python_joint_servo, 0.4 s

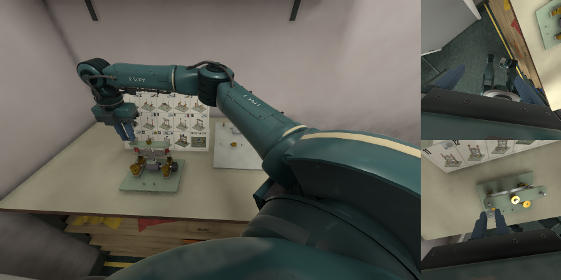R joints 98 18 -92 64 -83 93 91, 570 -101 1026, 1 0 -100, -71 -71 0, 18. L joints 136 50 -99 122 129 -97 73, 305 177 1165, 0 0 -100, 0 -100 0, 110. Torso joints 395. Base. Head -42 40. Camera 92 -57 1333, 57 -51 -64, -67 -74 0
right.servo_j([1.713, 0.308, -1.608, 1.117, -1.457, 1.631, 1.595])
right.gripper.move(0.018)
left.servo_j([2.372, 0.878, -1.720, 2.134, 2.252, -1.699, 1.265])
left.gripper.move(0.110)
torso.move(0.395)
base.move(0.000, 0.000, 0.000)
head.move(-0.735, 0.697)

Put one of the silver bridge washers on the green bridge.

right.servo_j([1.700, 0.306, -1.614, 1.080, -1.465, 1.621, 1.559])
right.gripper.move(0.000)
head.move(-0.732, 0.698)
